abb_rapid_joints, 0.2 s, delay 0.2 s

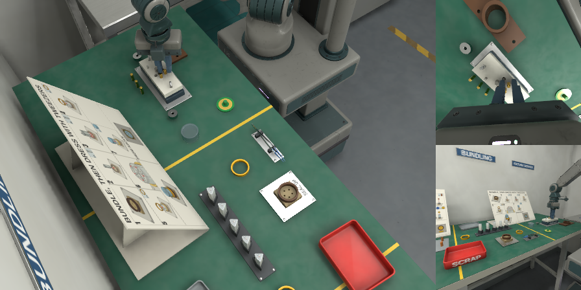R joints -35 4 -35 125 2 51 124, 419 6 62, 1 -1 -100, -81 59 -1, 14. Torso joints 345. Camera 697 757 980, -25 -44 -86, -83 56 -5
MoveAbsJ [-34.9,3.9,-35.0,125.1,2.4,51.3,124.4], vmax, fine, tool0;
g_MoveTo 13.7;
Set_torso [345.4];

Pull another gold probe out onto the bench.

MoveAbsJ [-34.7,4.5,-34.9,125.3,2.9,50.7,123.6], vmax, fine, tool0;
g_MoveTo 6.7;
